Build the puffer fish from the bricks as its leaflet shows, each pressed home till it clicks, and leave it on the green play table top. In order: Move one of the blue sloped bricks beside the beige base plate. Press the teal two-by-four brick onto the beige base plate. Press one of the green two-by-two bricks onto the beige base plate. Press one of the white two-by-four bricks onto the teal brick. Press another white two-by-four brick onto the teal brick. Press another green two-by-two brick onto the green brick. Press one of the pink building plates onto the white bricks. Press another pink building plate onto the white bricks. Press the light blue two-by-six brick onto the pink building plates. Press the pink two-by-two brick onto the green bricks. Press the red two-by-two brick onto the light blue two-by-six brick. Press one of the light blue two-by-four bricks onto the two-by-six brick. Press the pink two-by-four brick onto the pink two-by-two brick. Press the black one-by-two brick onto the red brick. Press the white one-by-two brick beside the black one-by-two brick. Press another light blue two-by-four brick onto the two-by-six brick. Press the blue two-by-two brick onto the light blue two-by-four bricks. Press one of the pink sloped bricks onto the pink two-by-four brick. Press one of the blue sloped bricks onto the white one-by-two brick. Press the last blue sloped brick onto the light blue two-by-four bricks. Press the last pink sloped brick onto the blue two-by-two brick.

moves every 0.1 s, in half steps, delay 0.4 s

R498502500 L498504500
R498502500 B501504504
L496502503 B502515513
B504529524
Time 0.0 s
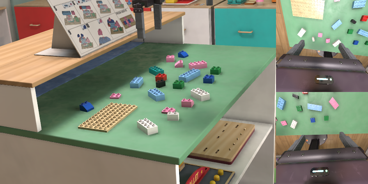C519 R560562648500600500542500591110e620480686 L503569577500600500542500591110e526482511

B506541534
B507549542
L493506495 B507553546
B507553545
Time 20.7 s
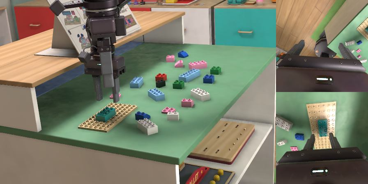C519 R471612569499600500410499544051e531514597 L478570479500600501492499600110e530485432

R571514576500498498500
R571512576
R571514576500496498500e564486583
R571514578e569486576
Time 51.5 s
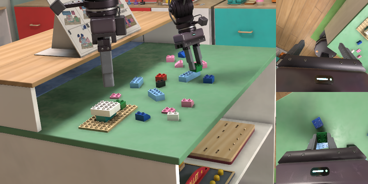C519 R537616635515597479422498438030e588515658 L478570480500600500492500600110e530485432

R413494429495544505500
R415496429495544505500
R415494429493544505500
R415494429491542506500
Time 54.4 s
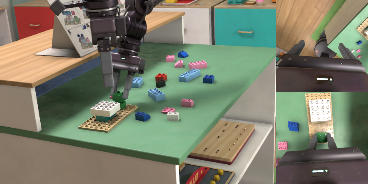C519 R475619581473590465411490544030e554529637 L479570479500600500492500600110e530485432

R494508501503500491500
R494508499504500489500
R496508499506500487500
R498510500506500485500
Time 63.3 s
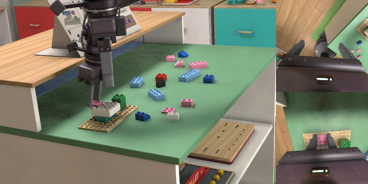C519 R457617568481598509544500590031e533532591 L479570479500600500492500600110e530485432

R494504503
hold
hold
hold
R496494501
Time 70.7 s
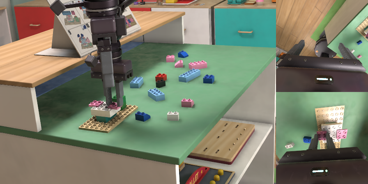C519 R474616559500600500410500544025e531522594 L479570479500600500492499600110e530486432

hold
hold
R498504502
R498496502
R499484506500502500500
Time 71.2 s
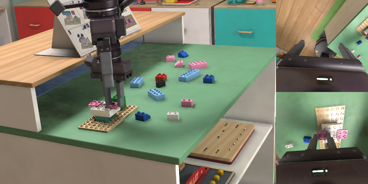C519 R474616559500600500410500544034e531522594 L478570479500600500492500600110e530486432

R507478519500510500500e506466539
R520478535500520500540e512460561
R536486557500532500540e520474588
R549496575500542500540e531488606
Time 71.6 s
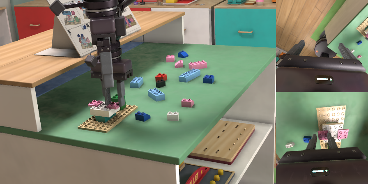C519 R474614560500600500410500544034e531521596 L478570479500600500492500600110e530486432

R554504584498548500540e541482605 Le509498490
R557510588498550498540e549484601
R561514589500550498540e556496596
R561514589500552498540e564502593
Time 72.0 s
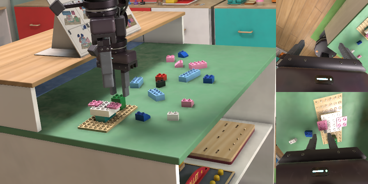C519 R480610569500600501420499560034e536516612 L479570479500600501492499600110e530485432

R561512589500552498537
R561512589500552498500
R559514590500552500500
R559514590500550500500
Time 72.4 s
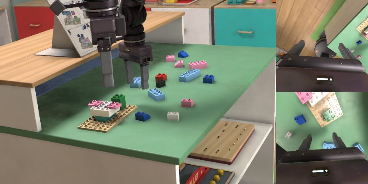C519 R494611589500600500449500586080e548514633 L478570479500600501492499600110e530485432

R561514589500550498500e588498557
R561512589500552498500e591496548
R561512589500552498500e592498542
R561514589500550500500
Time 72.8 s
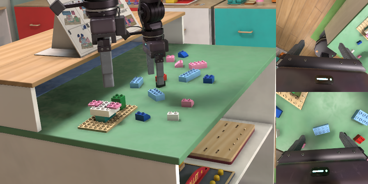C519 R510613611499600500493500600110e565516648 L479570480500600500492500600110e530485432

R559516586500550500500
R554516580500548498500
R543518568502538498500
R532520549502528500500
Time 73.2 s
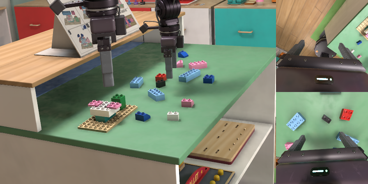C519 R523615629500600499528500596110e584516657 L479570480500600500492500600110e530485432

R519520527500516500500
R506518513500508500500
hold
hold
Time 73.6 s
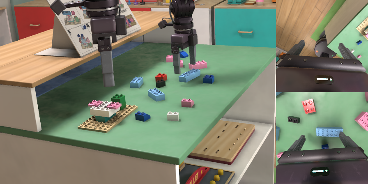C519 R535619646500600500560500580110e597517659 L479570480500600500492500600110e530485432

hold
hold
hold
R498502498
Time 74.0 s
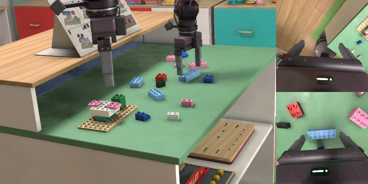C519 R536621648500600500563500578110e598518660 L479570480500600500492500600110e530485432

hold
R498502498
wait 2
R496520501
R496536501
R498532500
R498522500
hold
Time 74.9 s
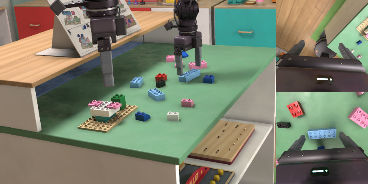C519 R536621648500600500562500578110e597518659 L479570480500600500492500600110e530485432

hold
R496502501500500500460
R496504501500500500460
R498504498500500500460
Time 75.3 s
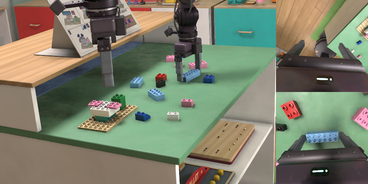C519 R536627648500600500562500578110e595519659 L479570480500600500492500600110e530485432

hold
R498502500500500500460
R498502500500500500490
R498500500500500498490
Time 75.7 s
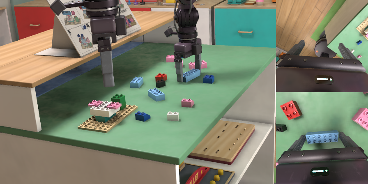C519 R536627648500600500562500578110e595519659 L479570480500600500492500600110e530485432

R496492499500500498490
R491484495
R482474487502498500500
R466468475502498502500
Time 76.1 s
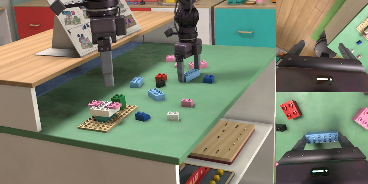C519 R536627648500600500562500578095e595519659 L479570480500600500492500600110e530485432

R445472460500496502500
R427478449500494502500
R415484441502494502500
R410488436502496502500
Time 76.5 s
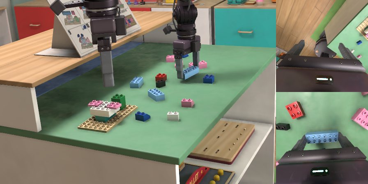C519 R533622646500600500562500579095e594518659 L479570480500600500492500600110e530485432

R410490436500494502500e422496468
R412490435501494504500e425494464
R412490435503494504500e426496457
R416492433502494502500e431500452
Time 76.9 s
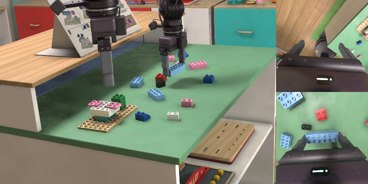C519 R517617634498600501559500581095e577519654 L478570480500600500492500600110e530485432

R421490428501494504500e437498451
R427490423501494504500
R438490415503494504500
R448490407503494504500
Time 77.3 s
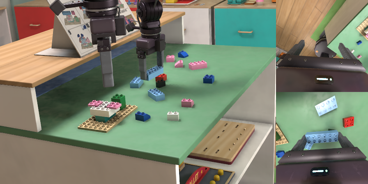C519 R495614617496600502554500584095e558519643 L479570479500600500492500600110e530485432

R454490404503494504500
R454490404502494502500e458490432
R454490402500494502500
R454490404501492504500
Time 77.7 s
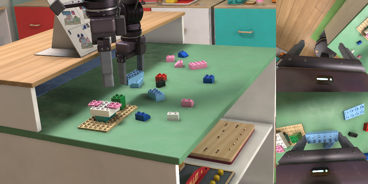C519 R483611601494600503551501586095e545519629 L478570479500600500492500600110e530485432

R459500411503494504500
R463508425502496502500
R473520446500496502500
R483526468
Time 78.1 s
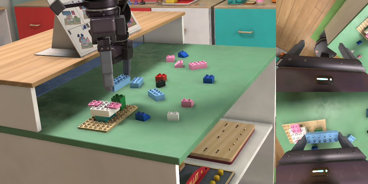C519 R473608579492600504547500588095e535519611 L478570479500600500492500600110e530485432

R490526487
R494524499
hold
hold
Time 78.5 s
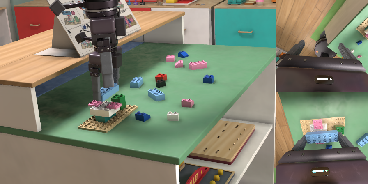C519 R467610564490599505544500590095e532522596 L478570479500600501492499600110e530485432

hold
R496504503
hold
hold
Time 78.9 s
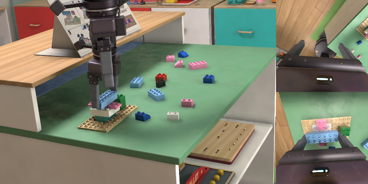C519 R466613563490599505544500590095e532523595 L478570479500600500492500600110e530485432

R496506503
R497506505
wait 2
R496504501
hold
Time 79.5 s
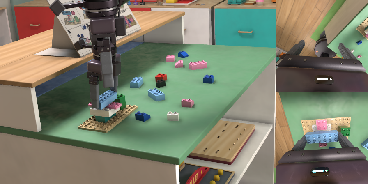C519 R466614563490599505544500590095e532523595 L478570479500600500492499600110e530485432

R494504501
R492504503500502500500
R492506503
R494510501
R498510500
R500506500500500498500
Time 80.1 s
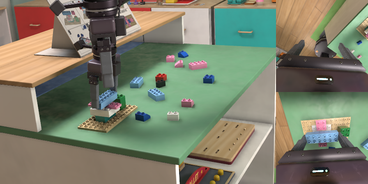C519 R466614563490599505544500590095e532523595 L478570479500600500492500600110e530485432

R500504500499500496500
R498506500497500494500
R496506501494500491500
R496506501494500489500
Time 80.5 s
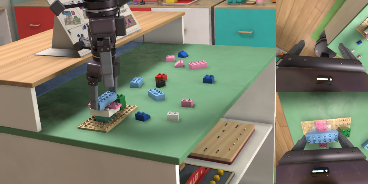C519 R466614563490599505544500590095e532524594 L478570479500600500492500600110e530485432

R496508501496500490500
R496508501497500492500
R494506501497500494500
R494508501
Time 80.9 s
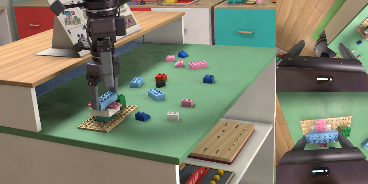C519 R466615563496600502545500590095e531525589 L478570479500600500492500600110e530485432

R492516503
R492530503
R492536503
hold
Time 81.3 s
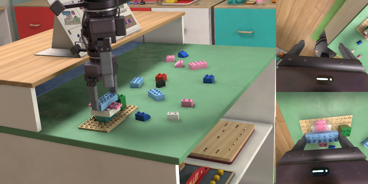C519 R466615563500600500545500590095e531526584 L478570479500600500492500600110e530485432

hold
hold
hold
R492518503500500498510
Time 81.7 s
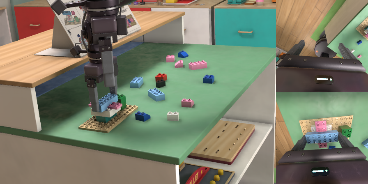C519 R466616563500600500544500590095e532527582 L479569479499600501492499600110e530485432

R492508503500500498509
R492506501
hold
R496506501
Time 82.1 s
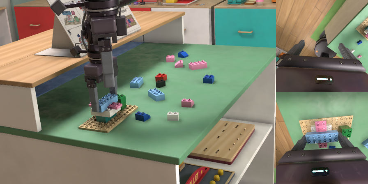C519 R466616563500600500544500590095e532527582 L479570479500600500492499600110e530485432

R496502501
R494494501
R492482501
R492462501
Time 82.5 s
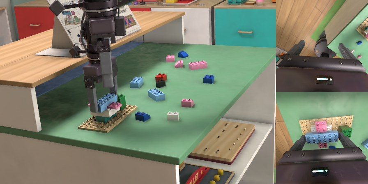C519 R466616563500600500544500590104e531527583 L478570479500600500492500600110e530485432

R495444505500500500460e495456545
R500440514500500500460e497448557
R504446528500500500460e502444564
R512464551500498502460e513446583
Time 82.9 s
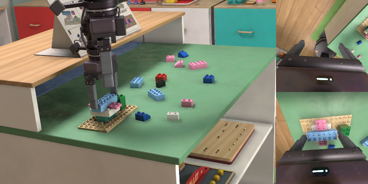C519 R466609563500600500544500590104e531523586 L478570479500600500492499600110e530485432

R523488569500494502469e522458598
R530504586500494502500
R532516594500494502500
R532516596500494502500
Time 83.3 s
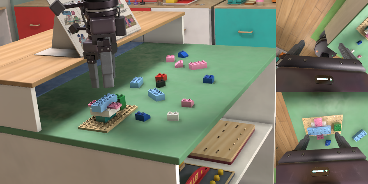C519 R468599569499600500544500590068e532512599 L479570479500600501492499600110e530485432

R534516596501494504500
R534518596501494504500
R534518598500494502500e557492576
R534518598500494502500e560488569
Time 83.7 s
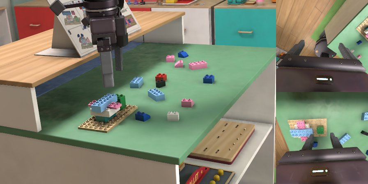C519 R476600589496600501539501592052e539510620 L478570479500600500492500600110e530485432

R534518596501494504500
R534518596501494504500
R532516598501494504500
R534516598500494502500
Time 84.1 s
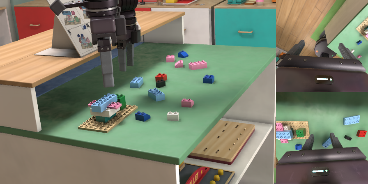C519 R484603611493600501535502594052e551509636 L479570479500600500492499600110e530485432

R534518596502494502500
R534518596503494504500
R534516596501494504500
R534516596501494504500
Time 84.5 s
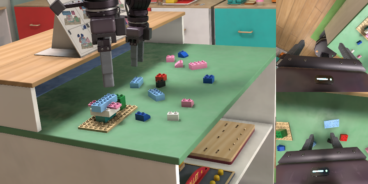C519 R492606632490600501530502595052e564511647 L479570480500600500492500600110e530485432

R534518596503494504500
R534518596503494504500e552498520
R534516596503494504500
R534516594503494504500
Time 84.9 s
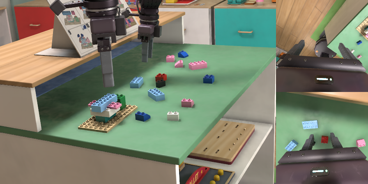C519 R501609654487599501525502597052e576512654 L479570480500600500492500600110e530485432

R534518596500494502500
R534516596501494504500
R534516596503494504500
R531516592503494504500
